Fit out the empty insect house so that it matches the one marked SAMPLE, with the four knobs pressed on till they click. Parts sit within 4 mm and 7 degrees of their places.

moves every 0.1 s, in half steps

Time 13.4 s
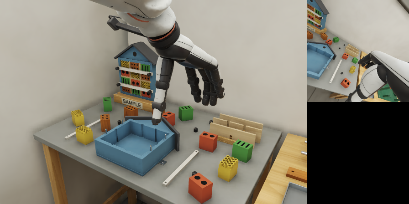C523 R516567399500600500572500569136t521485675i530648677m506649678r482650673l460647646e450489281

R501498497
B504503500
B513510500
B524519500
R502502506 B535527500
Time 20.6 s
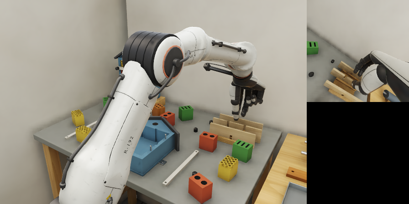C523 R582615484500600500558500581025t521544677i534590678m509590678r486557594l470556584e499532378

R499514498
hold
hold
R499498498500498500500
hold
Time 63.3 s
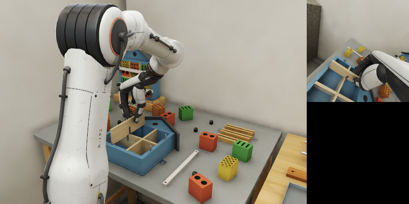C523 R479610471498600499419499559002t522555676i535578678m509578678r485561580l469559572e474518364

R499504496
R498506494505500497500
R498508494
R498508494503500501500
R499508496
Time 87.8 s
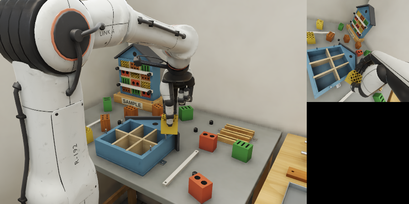C523 R510600451498599487511513599036t521536676i533593678m509592678r485560580l469560572e464513338

R431502534502538499500
R434504535502538499500
R435504536503538501500
R434506535503538501500
R433512536502538499500
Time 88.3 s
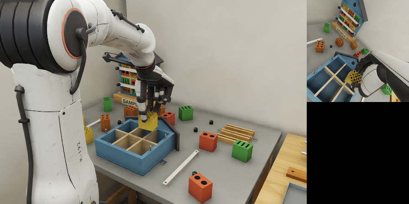C523 R492602461494599489546512588036t521536676i533593678m509592678r485560580l469560572e464513337

R444518531500532500500
R468522517501520502500
R486522505501510502500
R494514499
hold
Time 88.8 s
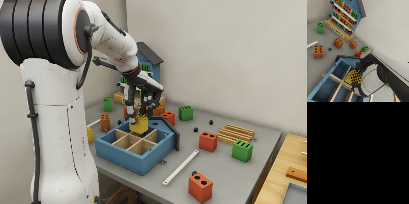C523 R485607465493599490557512581036t521536676i533593678m509592678r485560580l469560572e464513342

R502500499
hold
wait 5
R502498496
hold
hold
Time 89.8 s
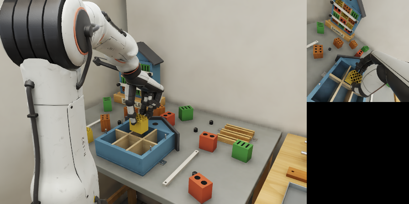C523 R485607465493599490557512581036t521536676i533593678m509592678r485560580l469560572e464513342

hold
R502502499500498500500t500515497i500493499r500501499
R504506499499494498500
R504508499499492498500
R503506501499494498500
R502504499
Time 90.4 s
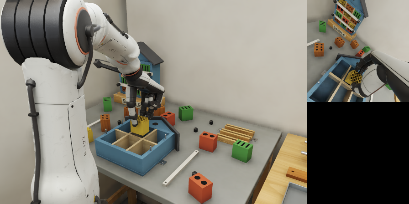C523 R486609465494599489554512584035t521536677i534593678m509592678r486561579l469560572e464513343

R499504498
R501508497
R501510497
R501510497
R501510497
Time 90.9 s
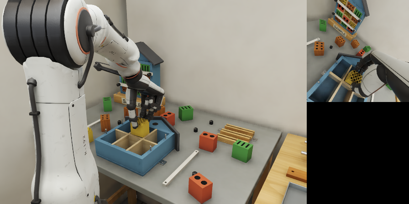C523 R486611465495599489554512584035t521536677i534593678m509592678r486561579l469560572e464513344

R499512496
R499512496
R501508497
R501508497
R499510496
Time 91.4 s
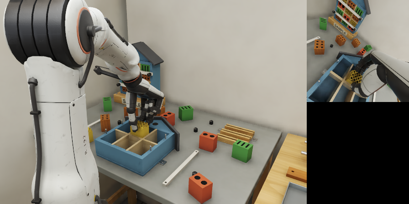C523 R486615465495599489554512584035t521536677i534593678m509592678r486561579l469560572e464513345

R499510496
R501510497
R501510497
R501508497
R501508497
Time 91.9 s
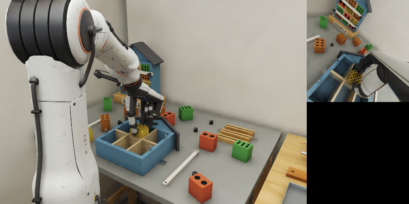C523 R485618465495599489554512584035t521536677i534593678m509592678r486561579l469560572e464514345

R501508497
R501508497
R501508497
R501506497
hold
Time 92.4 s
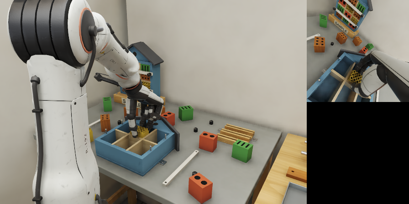C523 R485620465495599489554512584035t521536677i534593678m509592678r486561579l469560572e465514346

hold
Rt501513497i499494498m500493498
Rt500505499i500498499m500497499
Rt500499500i500501500m500501500
Rt500499500
Rt500498500i500502500m500502500
Rt500498500i500502500m500502500
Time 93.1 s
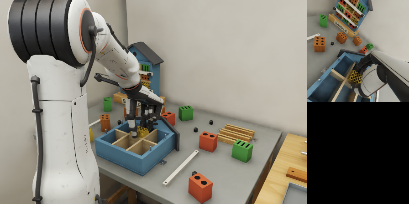C523 R485620465495599489554512584039t521534677i534595678m509594678r486561579l469560572e465514346

Rt500496500i500505500m500505500r500500501l500500501
Rt500491500i500511500m500511500r500499502l500499502
Rt500490500i500512500m500513500r500497509l501497508
Rt500494500i500509500r500498506l502495507
Rr500496506l501498507
